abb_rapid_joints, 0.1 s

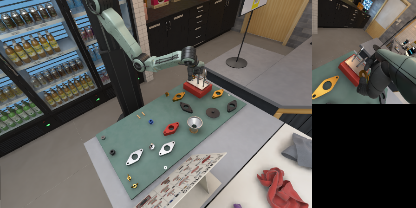R joints -42 30 87 40 -109 -70, 404 456 1044, -1 1 -100, -61 79 1, 15, tips 22 32 129, 23 78 130, 8 54 76, -14 52 68. Torso joints 769. Base. Camera 1157 55 1685, -68 12 -72, 27 96 -10
MoveAbsJ [-41.6,29.9,87.3,40.1,-109.2,-69.9], vmax, fine, tool0;
g_MoveTo 14.6;
Set_thumb [22.5,32.4,129.2];
Set_index [23.2,77.9,130.5];
Set_middle [7.9,54.4,76.2];
Set_ring [-13.6,51.8,67.7];
Set_torso [768.6];
Set_base [0.0,0.0,0.0];

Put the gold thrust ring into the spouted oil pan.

MoveAbsJ [-45.7,33.5,82.0,40.9,-109.3,-73.1], vmax, fine, tool0;
g_MoveTo 0.0;
Set_thumb [22.4,35.9,126.9];
Set_index [24.3,71.6,127.7];
Set_middle [7.9,54.4,76.1];
Set_ring [-13.6,51.8,67.6];
Set_base [0.1,0.0,0.0];
